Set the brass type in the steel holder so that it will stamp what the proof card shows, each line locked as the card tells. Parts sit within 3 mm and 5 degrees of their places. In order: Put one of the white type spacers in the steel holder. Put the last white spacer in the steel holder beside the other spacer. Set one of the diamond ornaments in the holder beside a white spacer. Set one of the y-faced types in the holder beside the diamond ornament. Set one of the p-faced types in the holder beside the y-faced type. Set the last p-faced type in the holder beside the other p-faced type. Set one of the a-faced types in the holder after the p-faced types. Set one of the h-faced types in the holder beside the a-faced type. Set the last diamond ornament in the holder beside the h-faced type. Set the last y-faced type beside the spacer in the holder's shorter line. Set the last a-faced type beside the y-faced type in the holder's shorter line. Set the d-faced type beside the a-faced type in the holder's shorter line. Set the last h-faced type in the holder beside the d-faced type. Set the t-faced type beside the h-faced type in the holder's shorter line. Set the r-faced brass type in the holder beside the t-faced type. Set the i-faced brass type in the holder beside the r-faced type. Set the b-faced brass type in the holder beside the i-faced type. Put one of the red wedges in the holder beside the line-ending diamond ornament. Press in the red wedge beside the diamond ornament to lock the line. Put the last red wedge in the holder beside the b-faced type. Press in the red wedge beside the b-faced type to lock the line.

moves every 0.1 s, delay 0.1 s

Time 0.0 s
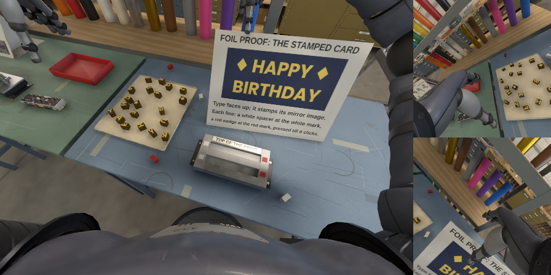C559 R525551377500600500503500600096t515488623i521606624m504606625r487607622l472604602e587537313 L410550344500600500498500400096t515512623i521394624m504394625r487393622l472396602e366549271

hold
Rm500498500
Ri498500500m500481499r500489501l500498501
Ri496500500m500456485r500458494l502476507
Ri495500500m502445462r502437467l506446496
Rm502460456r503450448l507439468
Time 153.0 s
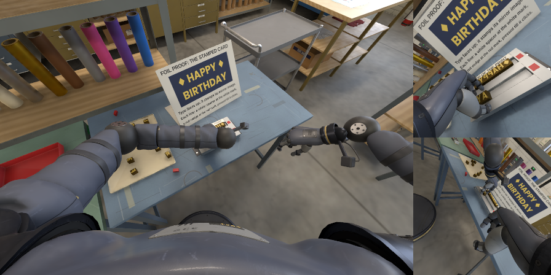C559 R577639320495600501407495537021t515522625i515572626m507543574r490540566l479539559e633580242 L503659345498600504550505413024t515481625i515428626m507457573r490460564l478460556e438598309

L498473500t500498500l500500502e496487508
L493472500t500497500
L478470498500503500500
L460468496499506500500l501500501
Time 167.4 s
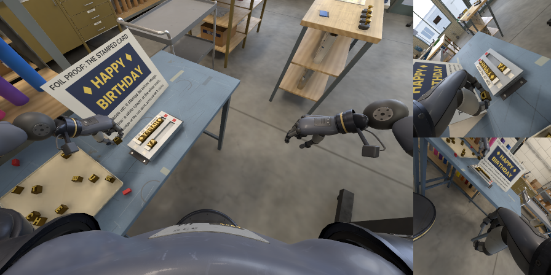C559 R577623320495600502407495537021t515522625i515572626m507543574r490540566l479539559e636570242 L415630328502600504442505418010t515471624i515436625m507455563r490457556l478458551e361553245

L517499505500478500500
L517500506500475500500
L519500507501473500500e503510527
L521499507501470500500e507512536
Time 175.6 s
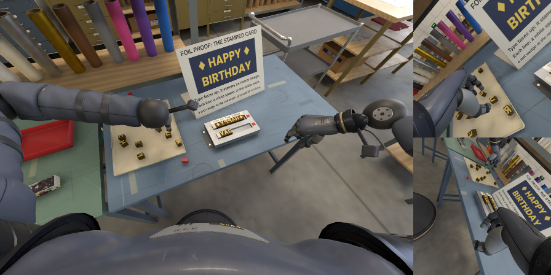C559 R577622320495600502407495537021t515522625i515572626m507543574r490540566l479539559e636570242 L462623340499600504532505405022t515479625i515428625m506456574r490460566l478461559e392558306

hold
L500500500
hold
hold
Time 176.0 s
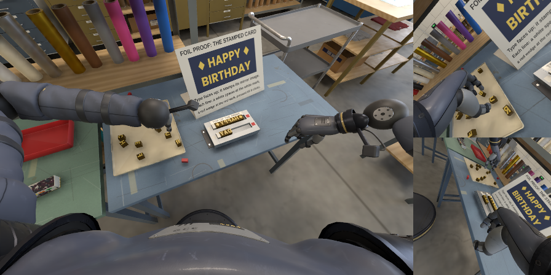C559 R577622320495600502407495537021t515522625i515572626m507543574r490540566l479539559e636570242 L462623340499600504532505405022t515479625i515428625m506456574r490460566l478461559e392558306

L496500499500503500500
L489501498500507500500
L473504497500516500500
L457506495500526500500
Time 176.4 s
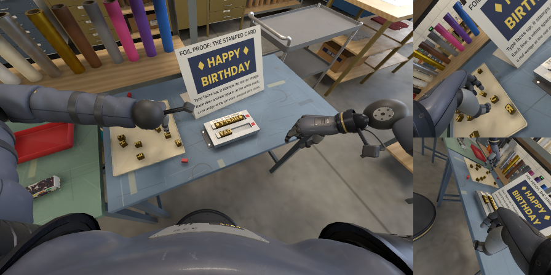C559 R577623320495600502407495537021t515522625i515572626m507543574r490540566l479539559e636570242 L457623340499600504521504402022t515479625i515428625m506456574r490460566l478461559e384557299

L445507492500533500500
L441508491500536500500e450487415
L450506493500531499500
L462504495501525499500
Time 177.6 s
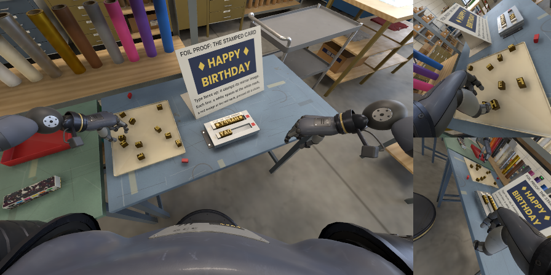C559 R577623320495600502407495537021t515522625i515572626m507543574r490540566l479539559e636570242 L412636334503600504430505428022t515479625i515428625m506456574r490460566l478461559e361554252

L499512499
L500506499
hold
hold
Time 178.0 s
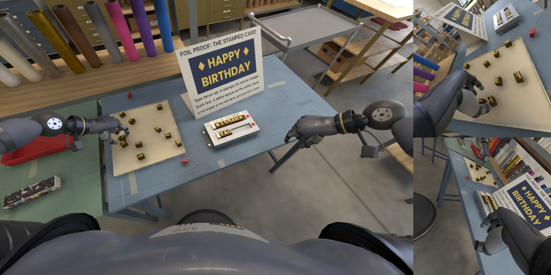C559 R577623320495600502407495537021t515522625i515572626m507543574r490540566l479539559e636570242 L411639334503600503430505429022t515479625i515428625m506456574r490460566l478461559e362554254

L500500500
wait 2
L498502499
L497505498
L497509497
L498512498
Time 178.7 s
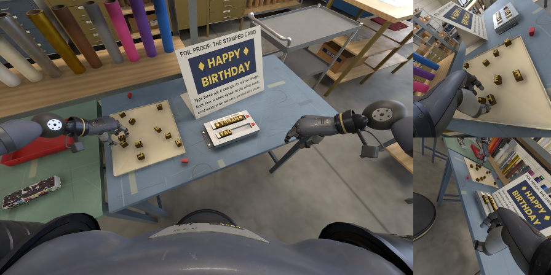C559 R577623320495600502407495537021t515522625i515572626m507543574r490540566l479539559e636570242 L410641333503600503430505429022t515479625i515428625m506456574r490460566l478461559e362555254

L499515499
L500516500
L500511500
hold
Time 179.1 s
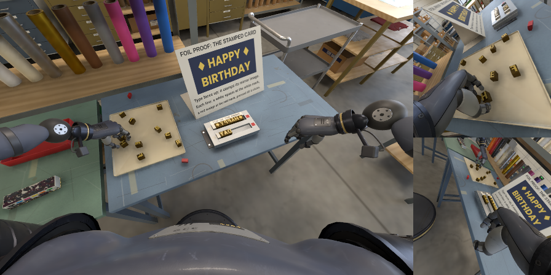C559 R577623320495600502407495537021t515522625i515572626m507543574r490540566l479539559e636570242 L410647333503600503430505429022t515479625i515428625m506456574r490460566l478461559e362556257

hold
hold
hold
Lt500495500i499504500
Lt500494500
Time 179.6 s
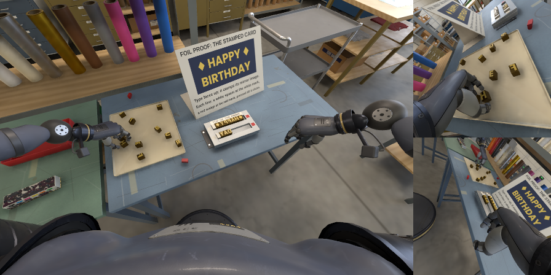C559 R577623320495600502407495537021t515522625i515572626m507543574r490540566l479539559e636570242 L410647333503600503430505429021t515478625i515428625m506456574r490460566l478461559e362556257

Lt500494500i500505500
Lt500494500i500506500
Lt500494500i500506500
Lt500494500i500506500
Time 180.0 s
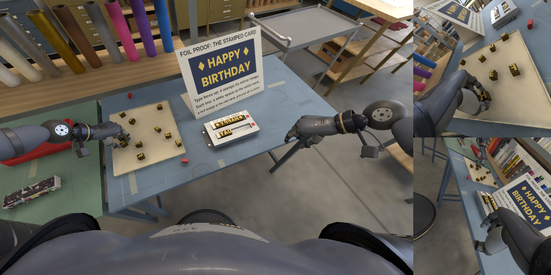C559 R577623320495600502407495537021t515522625i515572626m507543574r490540566l479539559e636570242 L410647333503600503430505429012t515471625i515433626m506456574r490460566l478461559e362556257

Lt501494498i501505498
Lt501488496i502512496m500500497r500499498l501499498
Lt502481493i503518494r500500497
Lt502480493i503518494m500500497r500500497l501499497
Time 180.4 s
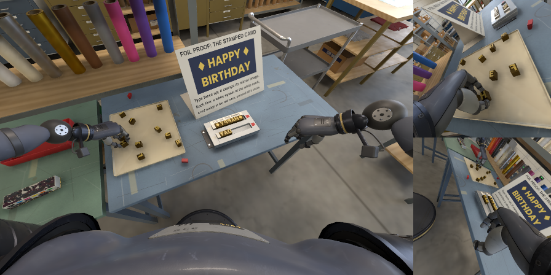C559 R577623320495600502407495537021t515522625i515572626m507543574r490540566l479539559e636570242 L410647333503600503430505429010t515470625i515435625m506456573r490460565l479461558e362556257

L500497500i503519494m500500497r500500497
R503500502500501500500 L501484500m500500497r500500497l500500498
R507499507500503500500 L501470500m500500497r500500497l500500498
R517498516500507500500 L501465500m500500497r500500497l500500498
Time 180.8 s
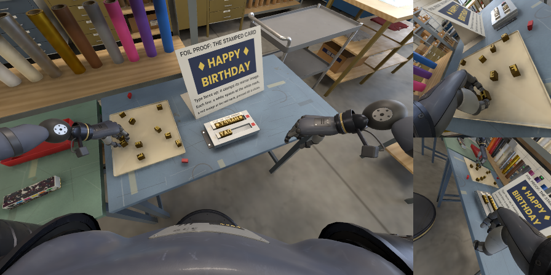C559 R578623320495600502408495538021t515522625i515572626m507543574r490540566l479539559e636571242 L410643333503600504430505429009t515469624i515435625m506456569r490460561l479460555e362555253

R528498526500512500500 L505468500500499500500
R538498535500516500500 L518477502500495500500m500500497r500499497l500499498
R542498539500517500500 L531487504500491500500
R538498536500516500500 L540494505500489500500m500500497l500499498
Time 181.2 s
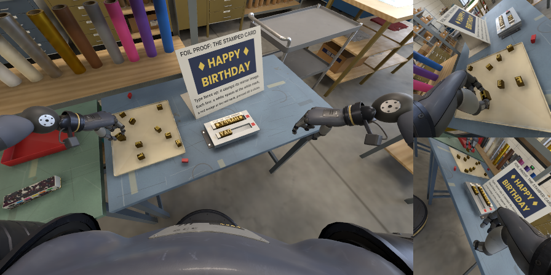C559 R591622333496600503416495555021t515522625i515572626m507543574r490540566l479539559e635575246 L415631334503600504434505425009t515469624i515435625m506456566r490459558l479459553e362554252

R534498532500514499500 L543499505499488500500
R531497529500513499500 L546500505500488499500m500499498r499499499l500499499e508508531
R530497528501512499500 L551500505500486499500e511516537
R528498527501512500500 L557500506500483500500e518523548
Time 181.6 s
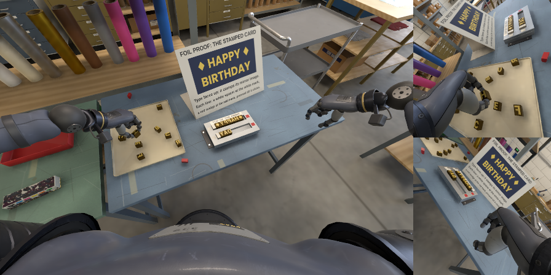C559 R605620346496600503429495571021t515522625i515572626m507543574r490540566l479539559e632580253 L434630336502600504447505415009t515469624i515435625m506455563r490459557l478458551e364557265

R521498520500509500500 L562499507501482500500r500498499e527523558
R511500511500505499500 L565499508501482500500e537524564
R505500504 L565498507501481499500e549525565
L565499507501481500500e560525563
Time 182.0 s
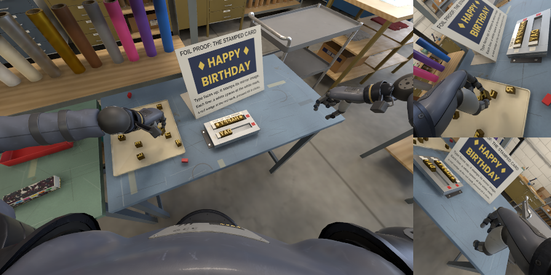C559 R612620354497600504438495578021t515522625i515572626m507543574r490540566l479539559e631581257 L461630339501600505471505405009t515469624i515435625m506455562r490457556l478458551e380567292

L565499506500481500500e569524557
L566499506500482500500e576523548
R500500500 L565500506500482500500e581515540
L565500507500482500500e583509531
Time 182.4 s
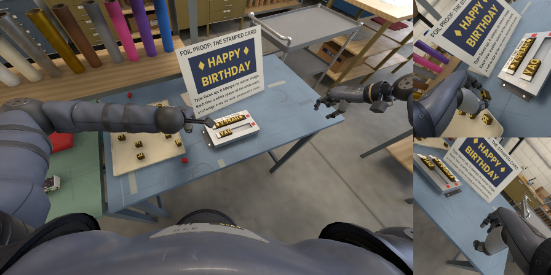C559 R613620354497600504438495578021t515522625i515572626m507543574r490540566l479539559e631581257 L489630342501600505498505400009t515469624i515435625m506455562r490457556l478458551e411576313

L565499507500482501500e584508521
L565500506500482501500e584510510
L559502505501484500500e575509501
L551505504501486500500e564506495
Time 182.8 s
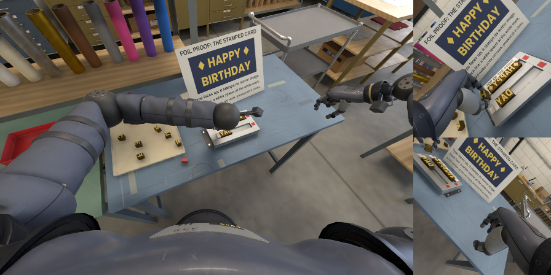C559 R613620354497600504438495578021t515522625i515572626m507543574r490540566l479539559e631581257 L516630345499600504525505403009t515469624i515435625m506455562r490457556l478458551e446580319

L533509502501491500500e543504494
L517510501501496499500
L505509501500499499500
L500506500
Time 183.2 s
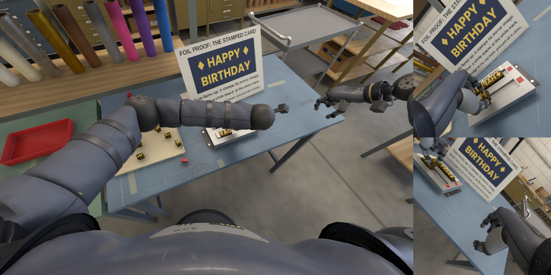C559 R613620354497600504438495578021t515522625i515572626m507543574r490540566l479539559e630581257 L529634346498600505536505407009t515469624i515435625m506455562r490457556l478458551e458582317

L499504500
hold
hold
hold
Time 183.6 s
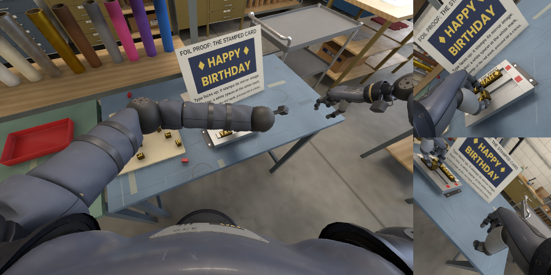C559 R613620354497600504438495578021t515522625i515572626m507543574r490540566l479539559e631581257 L529635346498600505536505407009t515469624i515435625m506455562r490457556l478458551e458582316

hold
hold
L500502501501499500500
L500505502501498500500
L500507501t501482494
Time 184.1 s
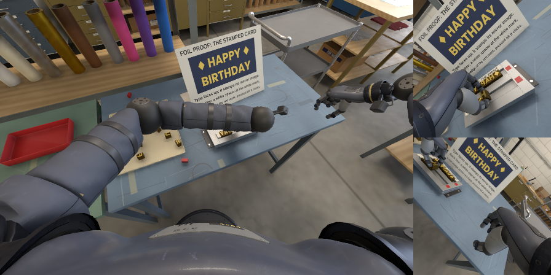C559 R613620354497600504438495578021t515522625i515572626m507543574r490540566l479539559e631581257 L529636347498600505538506407009t515469624i515435625m506455562r490457556l478458551e459583316

L499508500
L497507499
L496505499
L497504499
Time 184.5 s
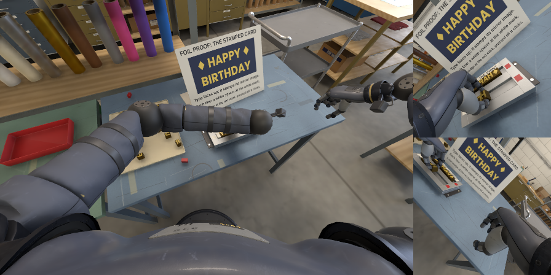C559 R613620354497600504438495578021t515522625i515572626m507543574r490540566l479539559e631581257 L528639347498600505538506408009t515469624i515435625m506455562r490457556l478458551e458584315

L498503499
L498502499
L498501499
L499501499
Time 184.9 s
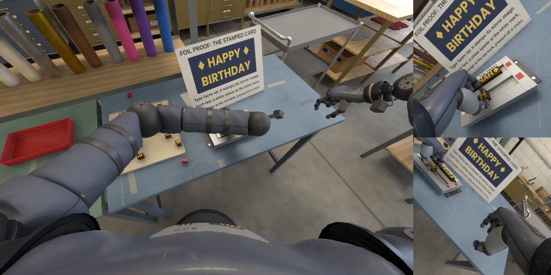C559 R613620354497600504438495578021t515522625i515572626m507543574r490540566l479539559e631581257 L527640347498600505538506408009t515469624i515435625m506455562r490457556l478458551e457585315

L499502500
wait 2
Lt501487496i502515495
Lt500495499i500505499
Lt500501500i500499500
Lt500502500i500498500
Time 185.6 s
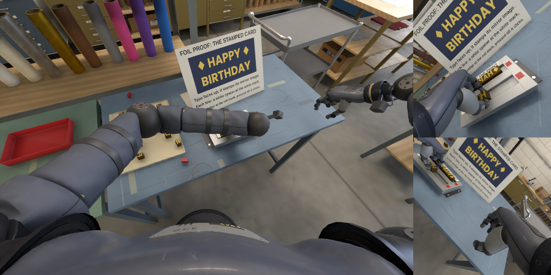C559 R613620354497600504438495578021t515522625i515572626m507543574r490540566l479539559e631581257 L527641347498600505538506408010t515469624i515434625m506455562r490457556l478458551e457585315

Lt500503500i501497500
Lt500505500i501497500
Lt499509500i500496500m500501505r500502504l501502503
Lt499509500m500502507r500501503l500501503
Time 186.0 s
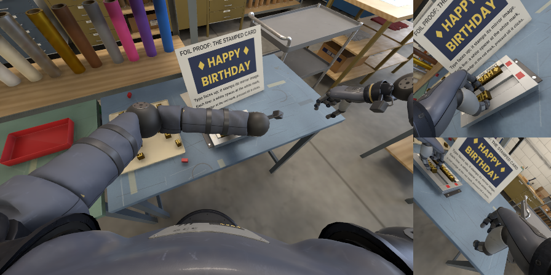C559 R613620354497600504438495578021t515522625i515572626m507543574r490540566l479539559e631581257 L527641347498600505538506408015t515472624i516430626m506455563r490457556l478458551e457585315

Lt499509500i499499500m500501508r500502507l500501504
Lt500506500m500500506r500501504l500501502
L500499499m500500504r500500504l500500502
L500489499r500500502l501502503
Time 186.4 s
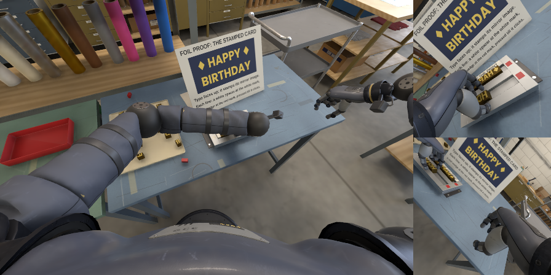C559 R613620354497600504438495578021t515522625i515572626m507543574r490540566l479539559e631581257 L527641347498600505538506408023t515480624i515428626m506457572r490459562l478460555e457585315

L500478500t500500501m500500502r500500502
L497474501t500497501r500500502l501501503e497486506
L492477501499501500500t500496500r500500502
L477485504499503500500r500501501
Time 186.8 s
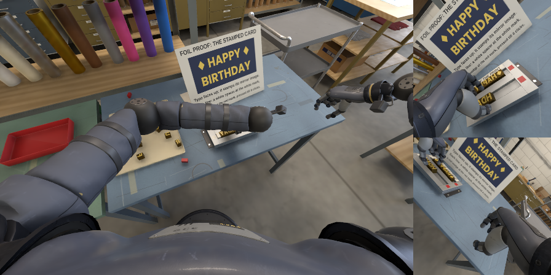C559 R613620354497600504438495578021t515522625i515572626m507543574r490540566l479539559e631581257 L526632347498600505538506408023t515480625i515428626m506457574r490459565l479461559e455581317

L460493507500506500500
L443497509500509500500e436494503
L433499510500510500500e426489498
L430500510500511500500e422487490
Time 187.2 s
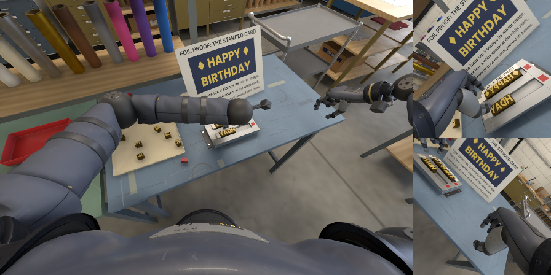C559 R613620354497600504438495578021t515522625i515572626m507543574r490540566l479539559e630581257 L507629350499600505528505404021t515478624i515428626m506457574r490460566l479461559e430578318

L431500510500511500500e424488481
L431500510500511500500e426486473
L431500511499510500500e430483467
L430500511499510500500e436483461
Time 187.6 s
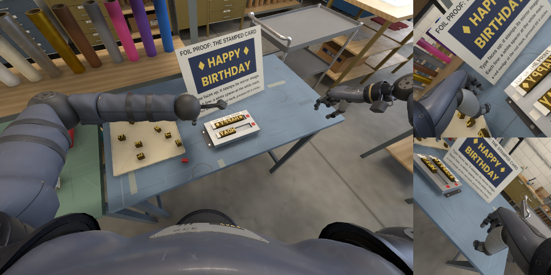C559 R613620354497600504438495578021t515522625i515572626m507543574r490540566l479539559e631581257 L478629354500600506512506401021t515478624i515428626m506457574r490460566l479461559e398572307

L430500511500511500500e441483455
L430500510500511500500e450483453
L431500510500511500500e457481453
L431500511500511500500
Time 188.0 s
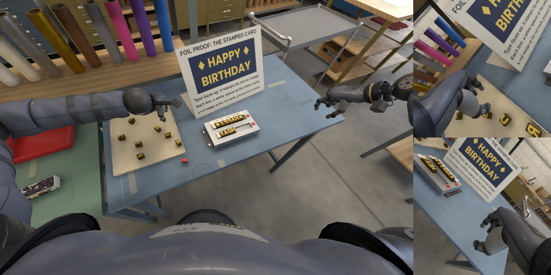C559 R613620354497600504438495578021t515522625i515572626m507543574r490540566l479539559e631581257 L448629358500600505496505400021t515478624i515428626m506457574r490460566l479461559e376564288

L432500511500510500500
L436504510500509500500
L443509509500509500500
L461514507501507500500
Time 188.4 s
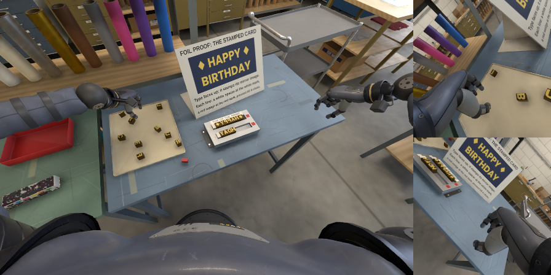C559 R613620354497600504438495578021t515522625i515572626m507543574r490540566l479539559e631581257 L419630363501600505481505402021t515478624i515428626m506457574r490460566l479461559e368560274

L479517504
L492517501500501500500
L498512500
L501506500
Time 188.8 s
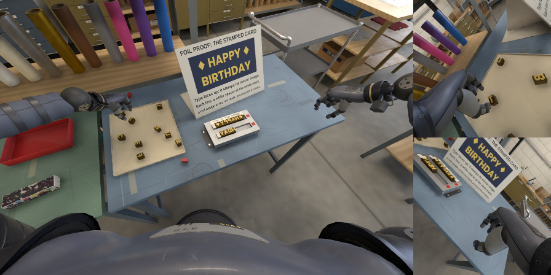C559 R613620354497600504438495578021t515522625i515572626m507543574r490540566l479539559e631581257 L411637364502600505476505403021t515478624i515428626m506457574r490460566l479461559e368561273

hold
hold
hold
hold
L500508499
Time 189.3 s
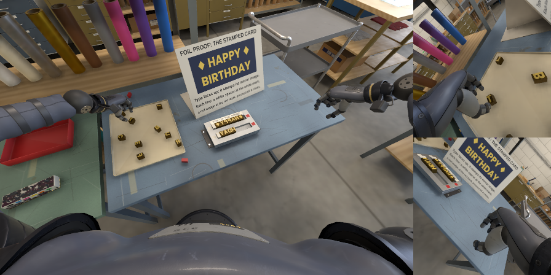C559 R613620354497600504438495578021t515522625i515572626m507543574r490540566l479539559e631581257 L411638364502600505477505403021t515478624i515428626m506457574r490460566l479461559e368561273

L499515499
L499518499e503502506
L500517500e503504505
L500510500500500501500e502504503
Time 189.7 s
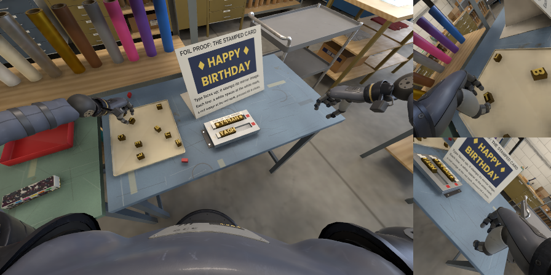C559 R613620354497600504438495578021t515522625i515572626m507543574r490540566l479539559e631581257 L411644364502600505476505403021t515478624i515428626m506457574r490460566l479461559e369563275

L500504499e501501502
hold
hold
Lt500497500i500505500
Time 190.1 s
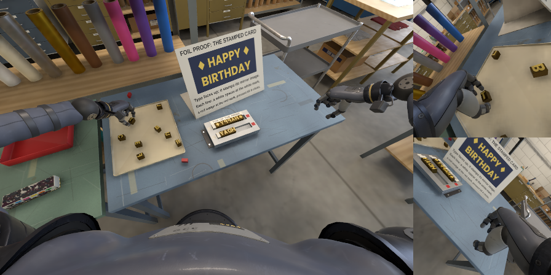C559 R613620354497600504438495578021t515522625i515572626m507543574r490540566l479539559e631581257 L411646364501600505477505403021t515478624i515428626m506457574r490460566l479461559e369563275

Lt500496500i500506500
Lt500496500i500506500
Lt500496500i500506500
Lt500496500i500506500
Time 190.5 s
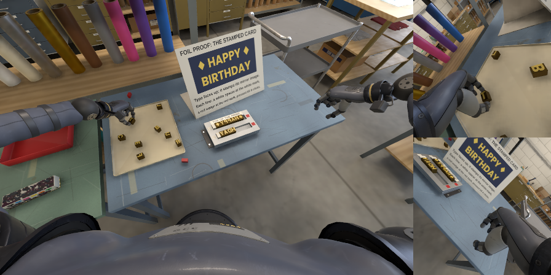C559 R613620354497600504438495578021t515522625i515572626m507543574r490540566l479539559e631581257 L411646364501600505477505403015t515475624i515433626m506457574r490460566l479461559e369563275

Lt500496500i501507500
Lt500497499i501506498
Lt501490497i502512496m500500498r500499498l500499498
Lt502483495i503517494m500500497r500500497l501500497
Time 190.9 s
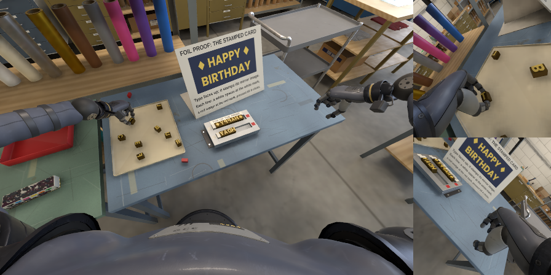C559 R613620354497600504438495578021t515522625i515572626m507543574r490540566l479539559e631581257 L411646364501600505477505403012t515474624i515437626m506457574r490460566l479461559e369563275

Lt502480494i503517493m500500497r500500497l501500497
L500497500i503518493m500500497r500500497l501500497
L500484500m500500497r500500497
L501470500i502518494m500500497r500500497l500500498
